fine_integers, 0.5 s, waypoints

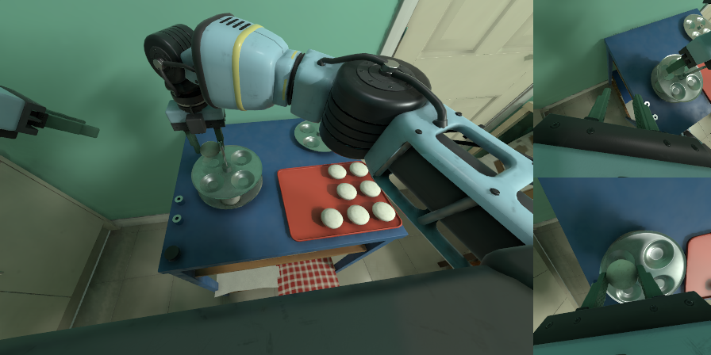R 567 93 932, 0 -1 -100, 0 -100 1, 51. L 548 318 1029, 48 -36 -80, -60 -80 0, 40. Base. Camera 205 -10 1251, 60 -8 -79, -13 -99 0
56710,9344,93222,31361,-57,44,5074,54800,31836,102908,26626,-8914,8845,4004,0,0,0

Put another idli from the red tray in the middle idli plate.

56849,9550,90088,31362,-61,42,4717,54808,31829,102899,26627,-8914,8842,4004,-8,-11,0
